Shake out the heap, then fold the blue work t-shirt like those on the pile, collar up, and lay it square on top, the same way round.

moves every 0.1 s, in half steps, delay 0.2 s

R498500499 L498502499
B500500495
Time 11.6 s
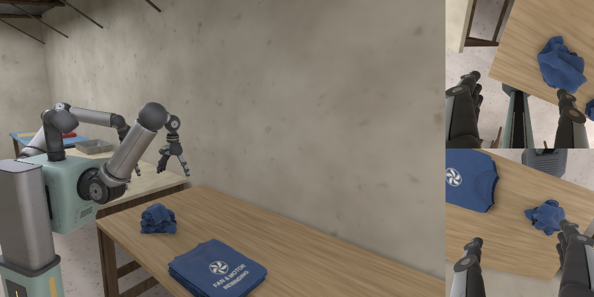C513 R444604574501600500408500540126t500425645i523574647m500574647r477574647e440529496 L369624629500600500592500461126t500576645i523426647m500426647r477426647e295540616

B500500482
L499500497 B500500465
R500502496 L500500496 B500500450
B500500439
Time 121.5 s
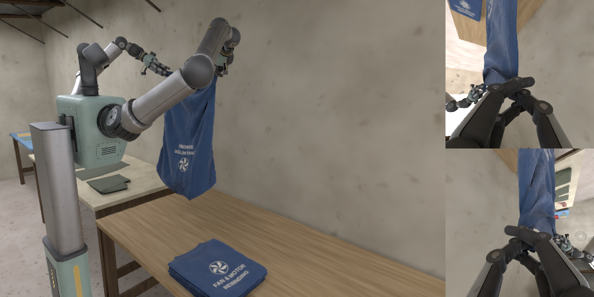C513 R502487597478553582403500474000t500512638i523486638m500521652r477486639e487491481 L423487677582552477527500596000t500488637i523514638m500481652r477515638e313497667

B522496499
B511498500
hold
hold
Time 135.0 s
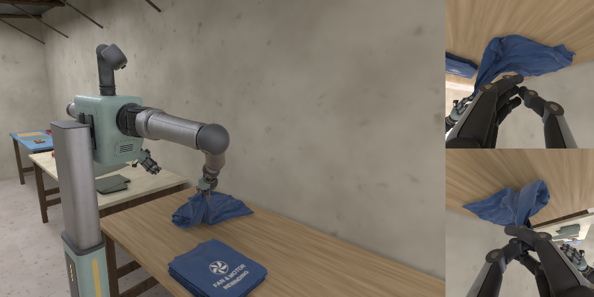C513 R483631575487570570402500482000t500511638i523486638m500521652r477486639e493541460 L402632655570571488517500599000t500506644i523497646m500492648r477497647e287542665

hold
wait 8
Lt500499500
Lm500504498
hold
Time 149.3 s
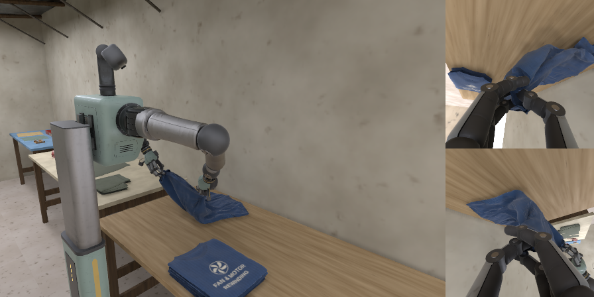C513 R483631575487570570402500482000t500512637i523486638m500521652r477486639e493541460 L412632643554582480534500594002t500502640i523506640m500483648r477493646e307543677

Lr500516492
hold
Lt500480487
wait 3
Lr500516492
hold
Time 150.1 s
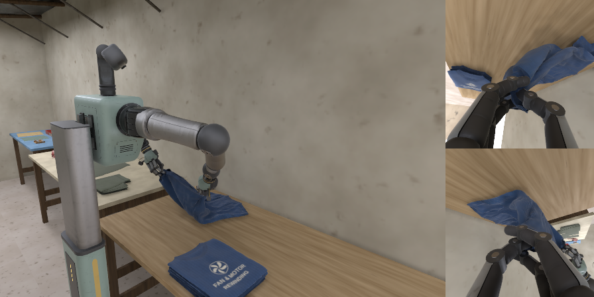C513 R483631575487570570402500482000t500512637i523486638m500521652r477486639e493541460 L412631643554582480534500594001t500502640i523507640m500483648r477493646e307543677

B495500500
B482500500
B466500500
B454500499
B445500499
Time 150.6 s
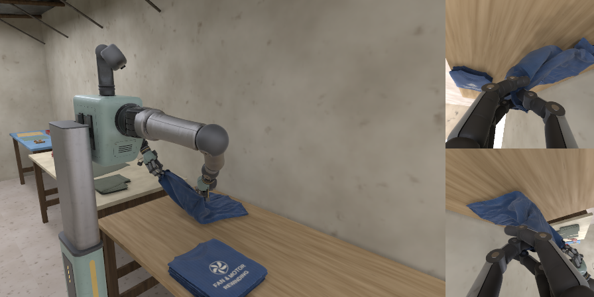C513 R479632571487571570402499482000t500511638i523486638m500521652r477486639e488541455 L408632639554582480534501594001t500502640i523507640m500483648r477493646e302543672

B444500499
B448500500
B457500500
B471500500
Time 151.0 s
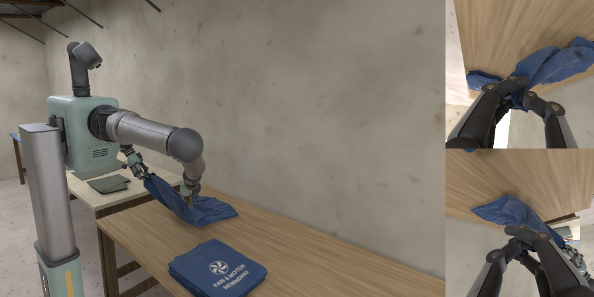C513 R461631552488570570402500482000t500512638i523486638m500521652r477486639e471541438 L390631621554582480534500594001t500502640i523507640m500483648r477493646e285543655

B485500499
hold
hold
hold
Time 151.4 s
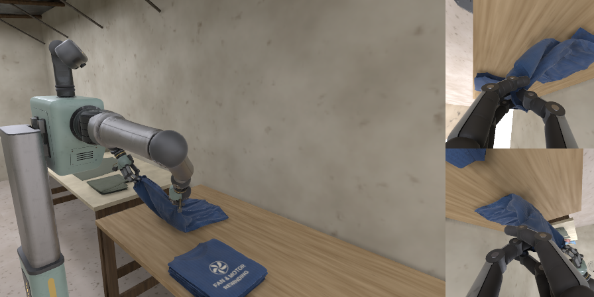C513 R455631546488570570402500483000t500512637i523486638m500521652r477486639e465541432 L384631615554582480534500594001t500502640i523507640m500483648r477493646e280543650

hold
hold
hold
hold
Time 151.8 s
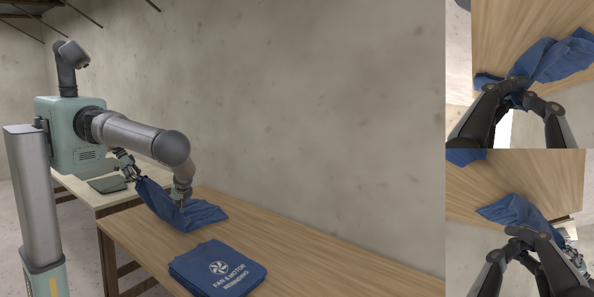C513 R456631547488570570402500482000t500511638i523486638m500521652r477486639e466541432 L385631616554582480535500594001t500502640i523507640m500483648r477493646e280543650

hold
hold
hold
hold
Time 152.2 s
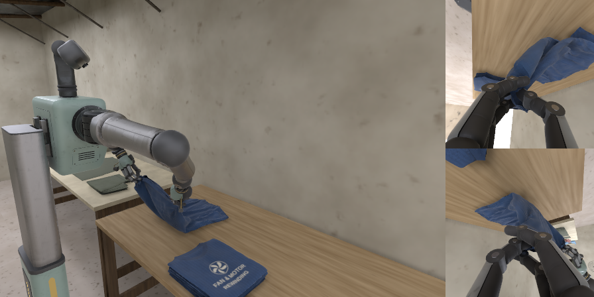C513 R456631547487570570402500482000t500512638i523486638m500521652r477486639e466541432 L385631616554582480535500594001t500502640i523507640m500483648r477493646e280543650

R492512494497498496500 L495512496502502501500
R485526489494496493500 L491528491505502503500
R480542482492492489500 L485544489509504504500
R477552478488490488500e509512518 L483552485512506503500
